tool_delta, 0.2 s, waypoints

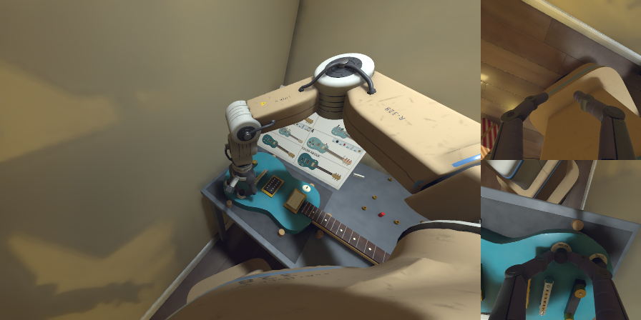R 7 520 302, 1 100 -1, -86 1 50, 17, tips 0 -17 146, 0 16 146. L -320 914 -165, 0 100 0, 22 0 98, 40, tips 0 28 146, 0 -28 147. Base. Head -20 49. Camera 1344, 0 75 66, 100 0 0

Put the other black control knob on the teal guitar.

R500500504499500501485t500513494i500483493 L500500500500500500501t500500500i500500500 B500500500 E501500
